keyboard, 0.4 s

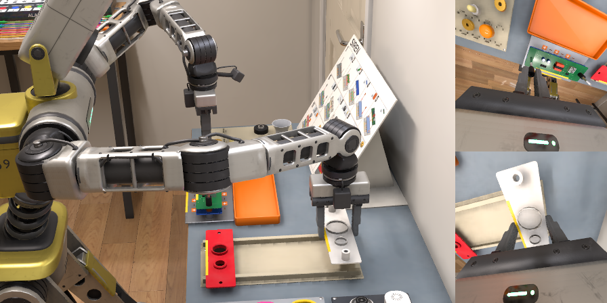R 183 853 1249, 0 100 0, 100 0 3, 57. L -87 785 1571, 0 100 -1, 13 -1 -99, 13. Base. Camera 912, -2 47 88, 100 5 0

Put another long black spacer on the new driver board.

R> x7 L> f26 x5
